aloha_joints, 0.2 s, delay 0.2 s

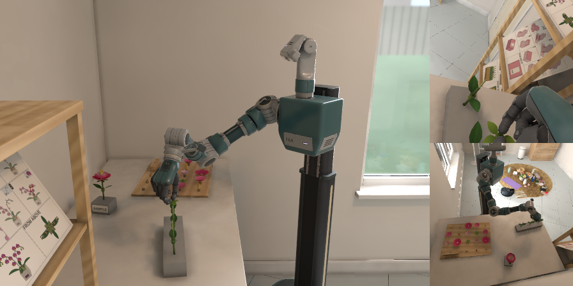R joints 54 24 -34 85 45 -82 11, 665 -92 179, -2 6 -100, 93 37 0, 0, tips 18 35 106, 19 56 108, 6 44 64, -10 43 57, -22 42 52. Torso joints 697. Base. Camera 1376 856 727, -67 -69 -28, -72 69 0
[0.951, 0.421, -0.589, 1.476, 0.779, -1.436, 0.191, 0.00, 0.018, 0.035, 0.106, 0.019, 0.056, 0.108, 0.006, 0.044, 0.064, -0.010, 0.043, 0.057, -0.022, 0.042, 0.052, 0.697, 0.000, 0.000, 0.000]

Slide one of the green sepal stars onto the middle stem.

[0.922, 0.426, -0.586, 1.499, 0.773, -1.417, 0.200, 0.00, 0.018, 0.039, 0.104, 0.019, 0.052, 0.106, 0.006, 0.044, 0.064, -0.011, 0.043, 0.056, -0.022, 0.042, 0.052, 0.697, 0.000, 0.000, 0.000]
